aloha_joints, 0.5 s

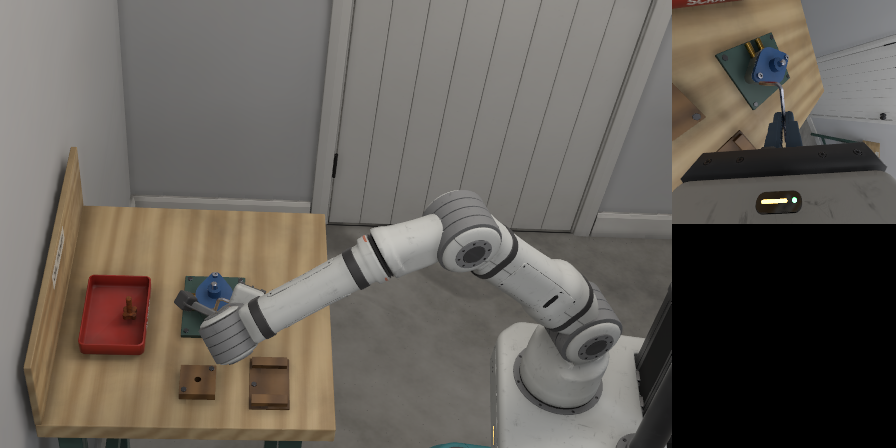R joints -24 39 79 -45 89 -130, 632 78 100, -1 -77 -63, -24 -61 75, 4. Torso joints 374. Camera 493 1197 1427, 1 -71 -70, -99 -10 9
[-0.411, 0.681, 1.374, -0.782, 1.556, -2.275, 0.04, 0.374]

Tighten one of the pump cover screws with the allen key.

[-0.372, 0.853, 1.168, -0.858, 1.764, -2.465, 0.00, 0.374]
